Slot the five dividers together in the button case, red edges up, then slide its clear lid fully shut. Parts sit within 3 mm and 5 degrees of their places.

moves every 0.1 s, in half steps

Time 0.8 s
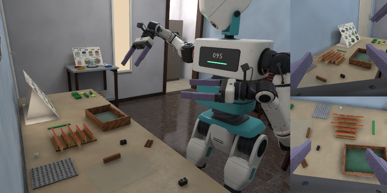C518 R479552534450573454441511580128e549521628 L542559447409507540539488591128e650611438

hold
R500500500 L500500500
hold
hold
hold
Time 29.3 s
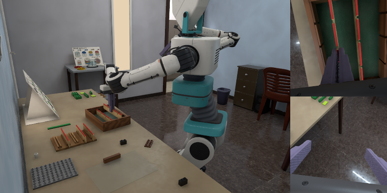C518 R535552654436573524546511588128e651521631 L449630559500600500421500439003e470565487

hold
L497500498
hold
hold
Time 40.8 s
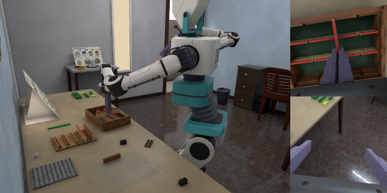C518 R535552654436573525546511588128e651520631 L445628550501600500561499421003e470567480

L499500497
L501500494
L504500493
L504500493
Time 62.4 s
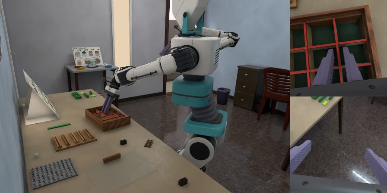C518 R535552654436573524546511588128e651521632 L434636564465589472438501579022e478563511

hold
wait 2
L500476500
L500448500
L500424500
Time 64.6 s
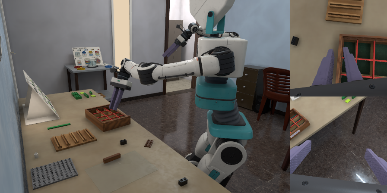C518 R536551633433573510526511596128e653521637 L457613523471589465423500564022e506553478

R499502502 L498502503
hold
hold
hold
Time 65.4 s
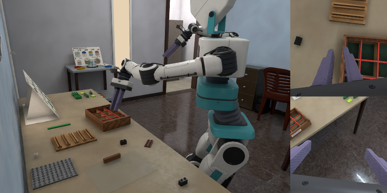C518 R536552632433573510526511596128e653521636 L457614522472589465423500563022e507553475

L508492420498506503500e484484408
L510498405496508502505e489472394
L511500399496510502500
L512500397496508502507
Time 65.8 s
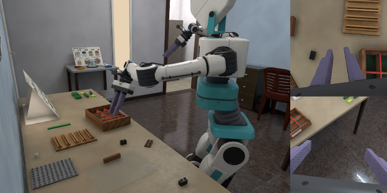C518 R536552632433573510526511596128e653521636 L459612501466587465427499568027e505550453

L512498397494508501500
L512498397493508503500
L510500398495508504500
L510500398496508502504
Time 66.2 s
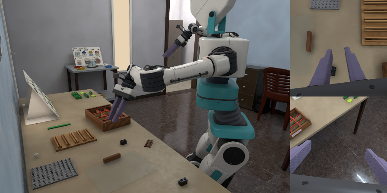C518 R536552632432573510526511596128e653521636 L462612479461585464432499573029e510549431

L511498399496508502500
L512498397495508504500
L511500399495508504500
L510504405495508504503
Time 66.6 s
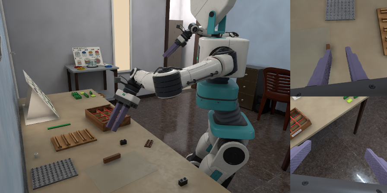C518 R536552632432573510526511596128e653521636 L465611456456582465437499577033e522547411

L507518432496506502500
L504530463e524500477
L502524485e507498493
hold
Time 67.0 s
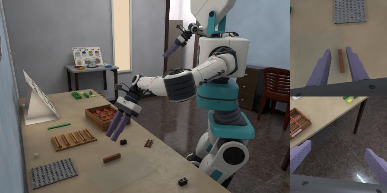C518 R536552632433573510526511596128e653521636 L466616446454581465439500579036e529546403

L500500500
hold
hold
hold
L497500501
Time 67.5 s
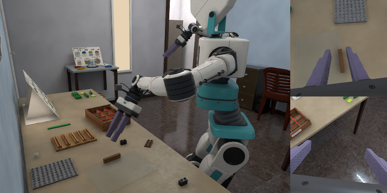C518 R536552632433573510526511596128e653521636 L466616446454581464439500579036e529546404

hold
hold
hold
L500522500
L500544500
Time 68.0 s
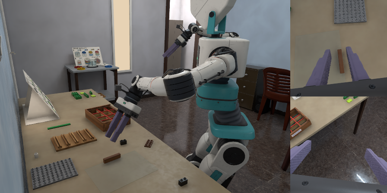C518 R536552632433573510526511596128e653521636 L465616446454581465439500579036e528547404

L500556500500502500500
L500558500
L502560501
L502560501
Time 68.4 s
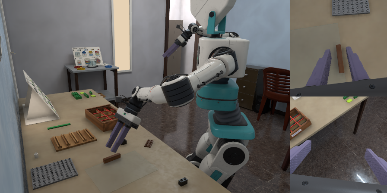C518 R536552632433573510526511596128e653521636 L465631446454581465439500579036e528552406

L501554498
L500544500
L500526500
hold
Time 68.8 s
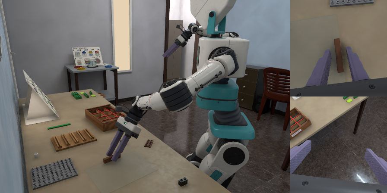C518 R536552632433573510526511596128e653521636 L466640446454581465439500580036e527556408

hold
L500498500500500500464
hold
L500500500
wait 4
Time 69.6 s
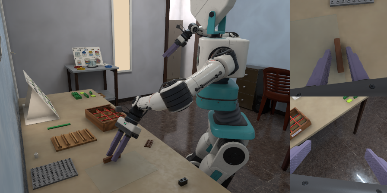C518 R536552632433573510526511596128e653521636 L466640446454581465439500580026e527556408

hold
hold
hold
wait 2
L500482500
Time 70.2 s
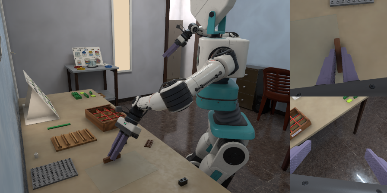C518 R536552632433573510526511596128e653521636 L466640446454581465439500580013e527556408

L500460500e501476491
L500430500
L501414506498502499500
L504422535499512502500
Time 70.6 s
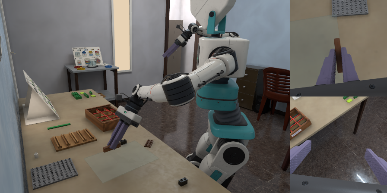C518 R536552632433573510526511596128e653521636 L466625447453581466441500581013e528550405

L509446569499522502500
L513472593499528502500
L514490606500532500500e464506543
L516498611500534500500e460504548
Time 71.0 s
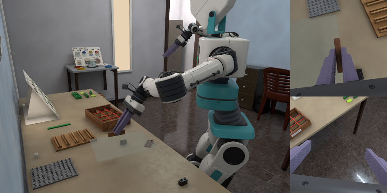C518 R536552632433573510526511596128e653521636 L469619468446581477460499592013e523550410

L516498611500534500500
L517498612500534500500
L517500612500534500500
L517500612502534501500e468506558
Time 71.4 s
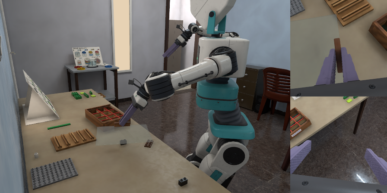C518 R536552632433573510526511596128e653521636 L472619493442581492485499599013e515552422

L518498610502534501500
L518498610500534500500
L518498610500532500500
L520498612500532500500e478502569
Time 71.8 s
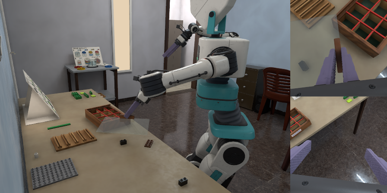C518 R536552632433573510526511596128e653521636 L476619517441581507510498600013e509554436

L520498612502534501500e482498567
L521498610501534503500e486500564
L521498610501534503500e489500566
L520498612500534500500
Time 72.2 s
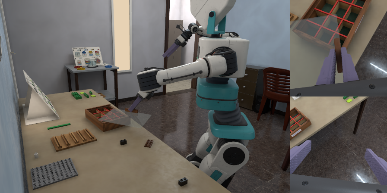C518 R536552632433573510526511596128e653521636 L480619539444580521532498595013e506554451

L521496610500534500500
L521496610501534503500
L521496610502534501500
L521498610502534501500e505496567
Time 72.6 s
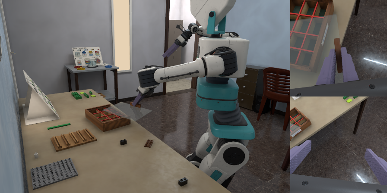C518 R536552632433573510526511596128e653521636 L485619566452580536558498581013e506554466

L521496610501534503500e509494569
L522496608501534503500e512494571
L522498604502532501500e515496566
L517508579502524501500e515500554
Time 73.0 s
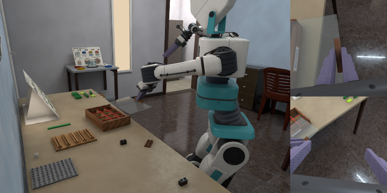C518 R536552632433573510526511596128e653521636 L490619589462579548576498565013e508553481

L510518551502516501500
L504514524
L501504506501502503500
L500500500
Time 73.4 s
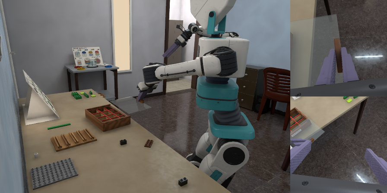C518 R536552632433573510526511596128e653521636 L491622594464579550579498561013e510554486

hold
hold
L499504497497500501500
L499510497
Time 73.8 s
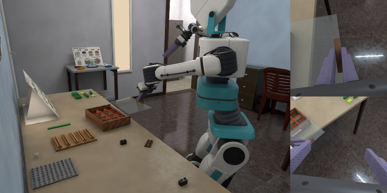C518 R536552632433573510526511596128e653521636 L491623594464579550580498561013e510555487

L501514498
L501512498
L503508495
L506504490
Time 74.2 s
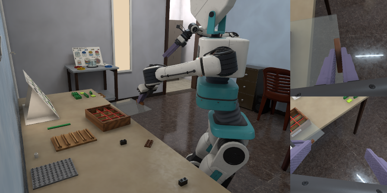C518 R536552632433573510526511596128e653521636 L491625593464579550580498561013e511556486

L504504493498500499500
L501510498496500495500
L497514501496498495500
L496514502498498496500
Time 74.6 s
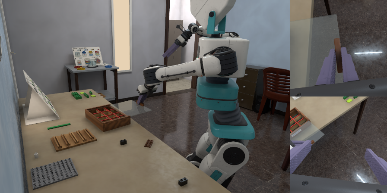C518 R536552632433573510526511596128e653521636 L491627593466581548580498560013e511557487

L494510499
L493506493
L486502489
L486500489
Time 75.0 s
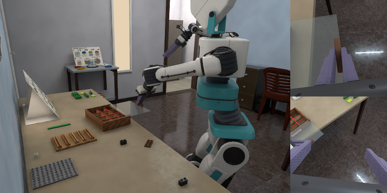C518 R536552632433573510526511596128e653521636 L489628591466581547579498561013e511557486

L490500494
hold
hold
hold
L514498511
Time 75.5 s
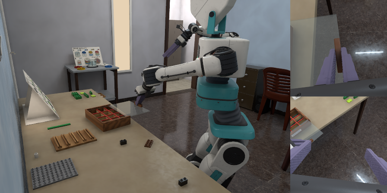C518 R536552632433573510526511596128e653521636 L488628591466581547579498561013e511557486

L523494519
L518474516503500502500
L500458507503500507500
L494466501
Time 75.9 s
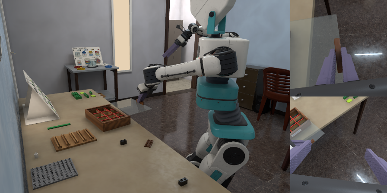C518 R536552632433573510526511596128e653521636 L491623594465580549579498561013e511555487

L497488501501500503500
hold
hold
L500504500502500501500
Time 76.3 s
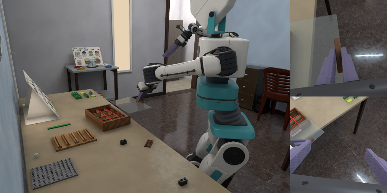C518 R536552632433573510526511596128e653521636 L491622594464580549579498561013e511555487

L500510500
L500512500
L501512498
L505508496
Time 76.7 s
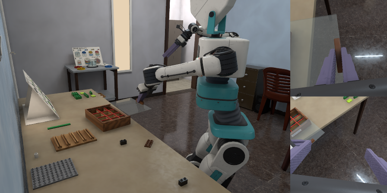C518 R536552632433573510526511596128e653521636 L491624594464579550579497561013e511556487

L507502493
L504504493498502499500
L500510496498500496500
L497514501499498494500
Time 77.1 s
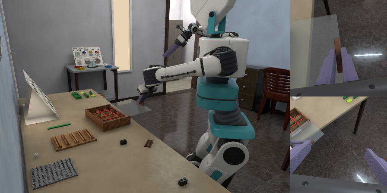C518 R536552632433573510526511596128e653521636 L492626593466580550580497560013e511557486

L498512503499498494500
L496508500
L492504495
L486504489
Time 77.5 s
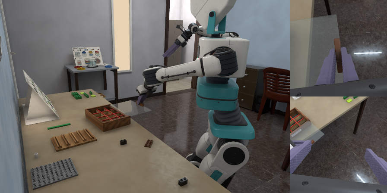C518 R536552632433573510526511596128e653521636 L491628593467581548579497561013e511557487

L486504489501500498500
L490504494
L497502498
hold
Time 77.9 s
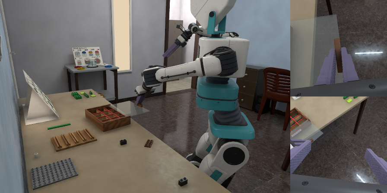C518 R536552632433573510526511596128e653521636 L488628591466581548579497561013e511557485

hold
L476502482500500500500
L451502462497500501500e487490471
L431500448497500501500e483486459
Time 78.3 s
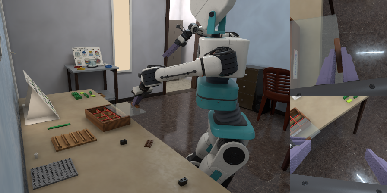C518 R536552632433573510526511596128e653521636 L481628586466581547580498560013e509557482

L426500444e485488455
L425502443e488490455
L425502443
L431502445
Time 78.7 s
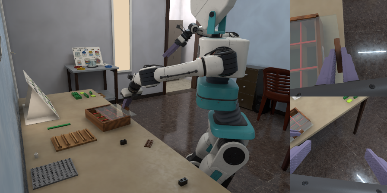C518 R536552632432573510526511596128e653521636 L467628575466581547580498560013e507554472

L436502451499498502500
L456502465
L472502480
L486502492
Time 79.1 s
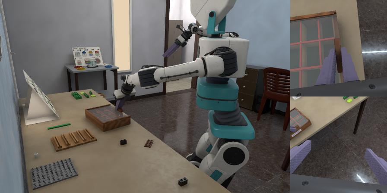C518 R536552632432573510526511596128e653521636 L457628567465581547579499561013e506554467

hold
hold
L495502497500500500522
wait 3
L498502499
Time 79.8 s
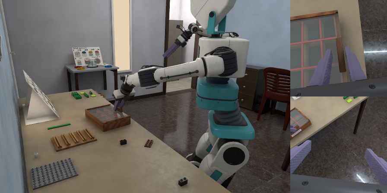C518 R536552632433573510526511596128e653521636 L456629566465581546579499561030e506554467

hold
L502496504500500500508
L502476501
L503454499500500500517
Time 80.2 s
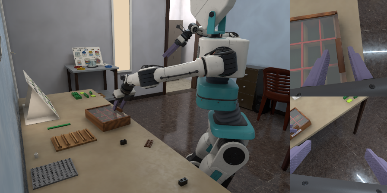C518 R536552632433573510526511596128e653521636 L457627567465581547579499561043e506553467

L511434490
L524424480500500500519
L536428468
L544438464500500500510e496456450
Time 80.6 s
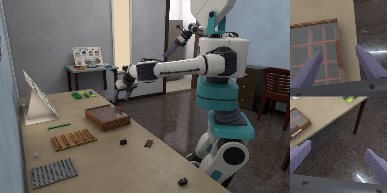C518 R536552632433573510526511596128e653521636 L462611562465581547579499561080e504545459

L540452466
L530466474
L517484487
hold
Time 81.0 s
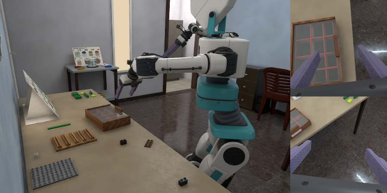C518 R536552632432573510526511596128e653521637 L468604557465581547579499561090e504540452

hold
hold
hold
hold
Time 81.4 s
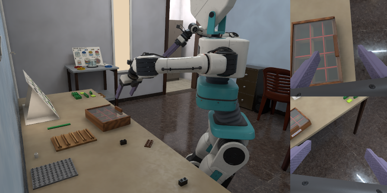C518 R536552632433573510526511596128e653521637 L468604557465581547579499561090e504540452

hold
hold
hold
hold
